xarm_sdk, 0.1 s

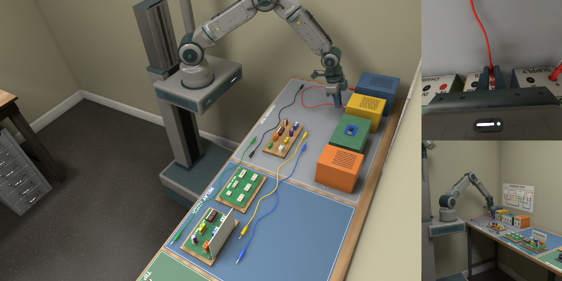R 657 234 54, 26 3 -97, -8 100 1, 10. Camera 977 -909 948, -52 52 -68, 78 61 -13
arm.set_servo_cartesian([656.7, 233.9, 53.8, 179.7, 15.1, -175.7])
arm.set_gripper_position(78)

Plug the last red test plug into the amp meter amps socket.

arm.set_servo_cartesian([661.2, 234.0, 53.7, 179.6, 15.2, -175.7])
arm.set_gripper_position(0)
